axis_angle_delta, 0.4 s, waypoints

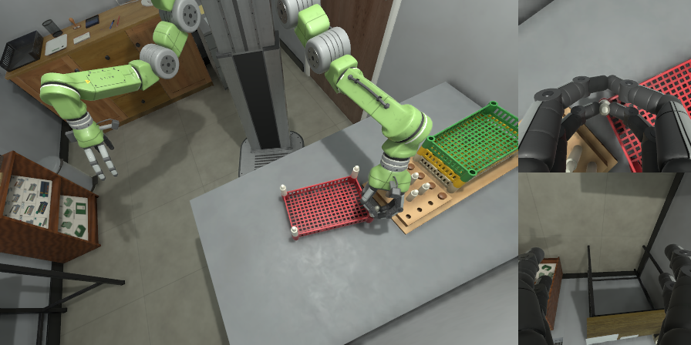R 467 -455 233, 25 -16 -96, 85 51 14, 126, tips 18 -74 147, 18 74 147, -18 74 147, -18 -74 147. L 647 394 128, 48 -13 -87, -26 -97 0, 0, tips 18 7 141, 18 -2 140, -18 -11 145, -18 12 145. Base. Camera 882 189 807, -49 -17 -86, -2 98 -18

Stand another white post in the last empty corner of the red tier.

right position: 0.2 0.0 -0.1; rotation: -0.53 0.84 0.10 0.2; index: 0.0 0.0 0.0; middle: 0.0 0.0 0.0
left position: -0.1 -0.1 -2.3; rotation: -0.44 0.90 -0.05 0.4; gripper: 1.5; thumb: 0.0 1.0 0.4; index: 0.0 -1.3 0.6; middle: 0.0 0.2 0.0; ring: 0.0 -0.3 0.0
base: 0.0 0.0 0.0
